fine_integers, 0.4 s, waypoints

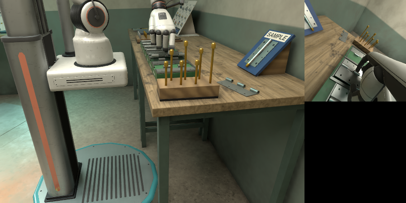R 383 53 882, 3 9 -100, -4 -100 -9, 29, tips 22 32 158, 24 100 158, 9 64 89, -14 61 80, -31 59 72. Base. Camera 165 -906 1118, 13 89 -43, 99 -16 -2
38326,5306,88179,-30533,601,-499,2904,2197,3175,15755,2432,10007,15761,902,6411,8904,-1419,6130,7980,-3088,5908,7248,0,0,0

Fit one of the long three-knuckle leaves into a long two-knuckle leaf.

38314,5341,86686,-30420,792,-636,1404,2446,5156,15024,2625,8452,15288,904,6414,8894,-1440,6172,7942,-3029,5904,7254,-4,0,0
